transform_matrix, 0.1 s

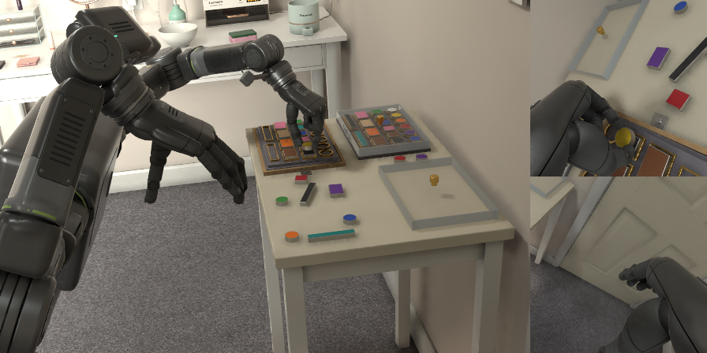R 368 -329 263, 0 0 -100, 100 0 0, 96, tips 15 -12 123, 21 106 124, 4 106 125, -13 107 122, -28 104 102. L 558 281 56, 1 -2 -100, -83 55 -2, 12, tips 15 -27 124, 15 -63 126, 7 -45 62, -10 -42 57, -22 -42 51. Base. Camera 478 -1168 684, -1 90 -44, 100 -2 -8
right matrix: 0.000 1.000 -0.002 0.368 1.000 0.000 0.002 -0.329 0.002 -0.002 -1.000 0.263; gripper: 0.096; thumb: 0.015 -0.012 0.123; index: 0.021 0.106 0.124; middle: 0.004 0.106 0.125; ring: -0.013 0.107 0.122; little: -0.028 0.104 0.102
left matrix: -0.551 -0.834 0.015 0.558 -0.834 0.551 -0.017 0.281 0.006 -0.022 -1.000 0.056; gripper: 0.012; thumb: 0.015 -0.027 0.124; index: 0.015 -0.063 0.126; middle: 0.007 -0.045 0.062; ring: -0.010 -0.042 0.057; little: -0.022 -0.042 0.051
base: 0.000 0.000 0.000

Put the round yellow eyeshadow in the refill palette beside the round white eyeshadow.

right matrix: 0.000 1.000 -0.001 0.368 1.000 0.000 0.002 -0.329 0.002 -0.001 -1.000 0.263
left matrix: -0.562 -0.827 0.013 0.568 -0.827 0.562 -0.007 0.341 -0.001 -0.015 -1.000 0.056; gripper: 0.000; thumb: 0.016 -0.037 0.122; index: 0.016 -0.054 0.124; ring: -0.011 -0.043 0.056
